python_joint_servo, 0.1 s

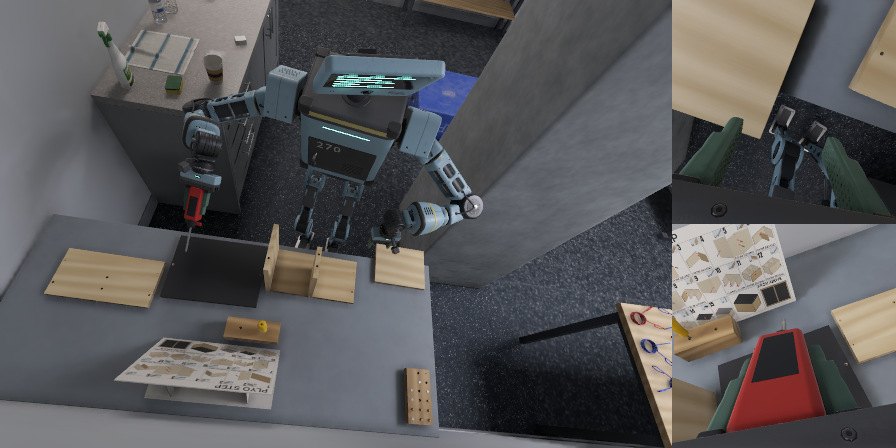R joints 37 66 -7 126 51 -77 37, 494 -396 1122, 76 0 -65, 0 -100 0, 42. L joints 49 59 -61 132 57 -91 81, 304 257 870, 1 0 -100, 27 -96 0, 70. Torso joints 493. Base. Camera 944 31 2058, -50 2 -87, -23 96 15
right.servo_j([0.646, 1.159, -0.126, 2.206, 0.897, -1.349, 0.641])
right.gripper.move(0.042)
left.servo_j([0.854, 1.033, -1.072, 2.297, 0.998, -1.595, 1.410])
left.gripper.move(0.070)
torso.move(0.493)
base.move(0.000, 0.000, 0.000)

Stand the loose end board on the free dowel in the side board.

right.servo_j([0.624, 1.170, -0.107, 2.211, 0.904, -1.338, 0.643])
right.gripper.move(0.032)
left.servo_j([0.853, 1.031, -1.074, 2.305, 0.994, -1.600, 1.418])
base.move(-0.010, -0.012, 0.009)
